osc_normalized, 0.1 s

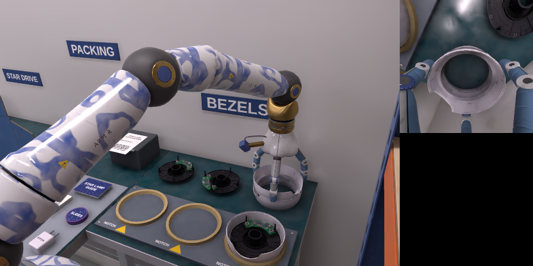R 428 -491 53, -1 1 -100, 92 -40 -1, 120, tips 0 -67 148, 59 34 148, -60 34 148. Base. Camera -236 -281 557, 88 -3 -47, -6 -100 -6

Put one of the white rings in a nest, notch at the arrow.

[-0.022, 0.015, -0.002, 0.000, 0.000, 0.000, -0.52, 0.000, 0.067, 0.007, -0.079, -0.048, 0.014, 0.080, -0.049, 0.015, 0.000, 0.000, 0.000]
